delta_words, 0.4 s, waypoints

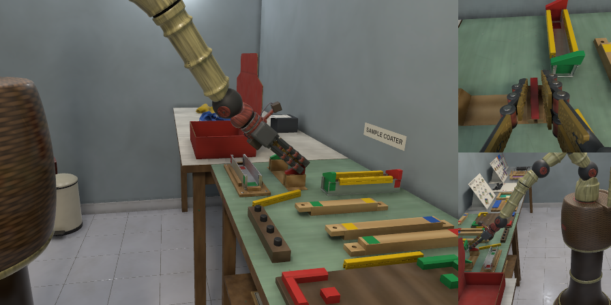R 207 299 952, 76 64 14, 18 0 -98, 22. Base. Camera 374, 0 27 96, 100 -1 0

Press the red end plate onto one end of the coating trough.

R right 1 down 1 tipaway 0 close 22 B500500500
